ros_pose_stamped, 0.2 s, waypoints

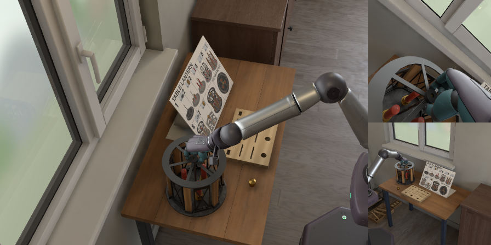R 731 104 207, 11 -1 -99, 99 -5 11, 8, tips 14 31 124, 16 62 125, 7 45 62, -10 43 56, -22 41 51. Base. Camera 410 1055 1631, 22 -60 -77, -96 -28 -5
pose: {position: {x: 0.7314, y: 0.1038, z: 0.2066}, orientation: {x: 0.725, y: 0.686, z: 0.037, w: 0.040}}
gripper: {position: 0.0084}
thumb: {thumb_x: 0.0138, thumb_y: 0.0305, thumb_z: 0.1237}
index: {index_x: 0.0158, index_y: 0.0624, index_z: 0.1251}
middle: {middle_x: 0.0069, middle_y: 0.0453, middle_z: 0.0624}
ring: {ring_x: -0.0100, ring_y: 0.0430, ring_z: 0.0558}
little: {little_x: -0.0217, little_y: 0.0414, little_z: 0.0508}
base: {forward: 0.0000, left: 0.0000, turn_left: 0.000}

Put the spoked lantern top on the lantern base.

pose: {position: {x: 0.7312, y: 0.1039, z: 0.2066}, orientation: {x: 0.722, y: 0.690, z: 0.039, w: 0.035}}
gripper: {position: 0.0000}
thumb: {thumb_x: 0.0167, thumb_y: 0.0536, thumb_z: 0.1156}
index: {index_x: 0.0192, index_y: 0.0383, index_z: 0.1156}
middle: {middle_x: 0.0069, middle_y: 0.0454, middle_z: 0.0623}
ring: {ring_x: -0.0101, ring_y: 0.0432, ring_z: 0.0556}
little: {little_x: -0.0210, little_y: 0.0405, little_z: 0.0514}
base: {forward: 0.0001, left: 0.0000, turn_left: 0.000}
